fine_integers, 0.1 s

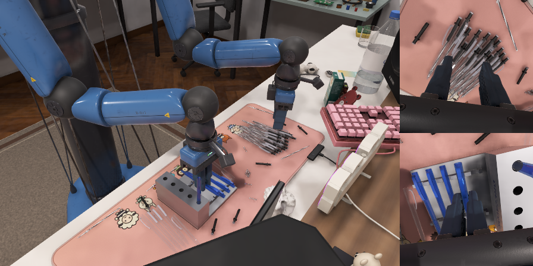R 486 -30 809, 7 -3 -100, -4 -100 3, 9. L 509 299 826, 0 0 -100, 50 -87 0, 40. Base. Camera 792 -404 1375, -50 58 -64, 76 65 1
48591,-2958,80938,31073,-576,1133,939,50949,29892,82553,30350,8083,38,4048,0,0,0

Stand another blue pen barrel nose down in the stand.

48879,-3488,83858,29686,-2068,4415,33,50916,29897,82581,30349,8082,47,4048,5,5,0
